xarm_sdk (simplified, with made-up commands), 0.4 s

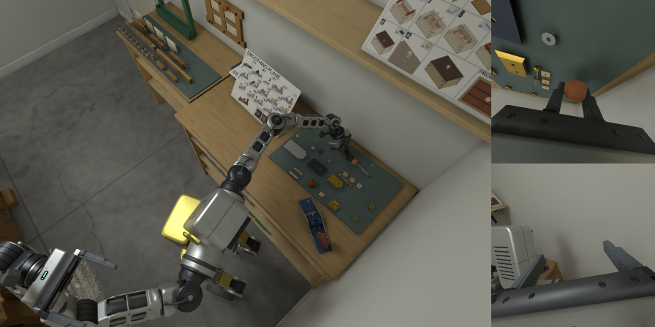R -39 -273 683, 97 6 -24, 8 -99 7, 110. L 439 632 73, 55 -19 -81, 33 94 0, 32. Base. Camera 314 -164 1321, -23 41 -88, 93 37 -7
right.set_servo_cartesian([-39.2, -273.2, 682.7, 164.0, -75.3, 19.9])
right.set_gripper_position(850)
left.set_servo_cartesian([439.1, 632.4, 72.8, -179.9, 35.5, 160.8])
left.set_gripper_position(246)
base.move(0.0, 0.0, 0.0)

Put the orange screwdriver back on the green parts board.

right.set_servo_cartesian([-38.8, -272.8, 682.8, 163.9, -75.3, 20.0])
left.set_servo_cartesian([431.0, 635.7, 40.7, -179.9, 34.8, 160.8])
left.set_gripper_position(3)
